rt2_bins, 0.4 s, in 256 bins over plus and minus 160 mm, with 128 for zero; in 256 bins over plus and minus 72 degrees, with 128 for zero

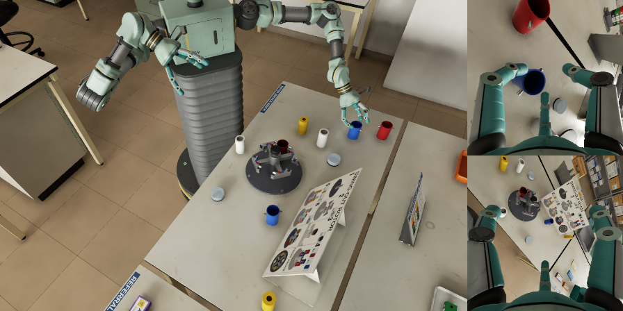R 384 -102 485, 48 61 -63, 87 -39 29, 142, tips 0 -82 147, 71 41 147, -71 41 147. L 497 586 105, 64 25 -72, 67 26 69, 64, tips 0 40 147, 34 -20 147, -35 -20 147. Base. Camera 1306 -245 1159, -61 17 -78, 32 95 -4

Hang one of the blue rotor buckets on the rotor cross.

0 128 128 128 128 128 128 0 128 128 128 128 128 128 128 128 128 128 128 118 128 128 129 174 128 118 128 120 133 128 136 133 128 128 128 128
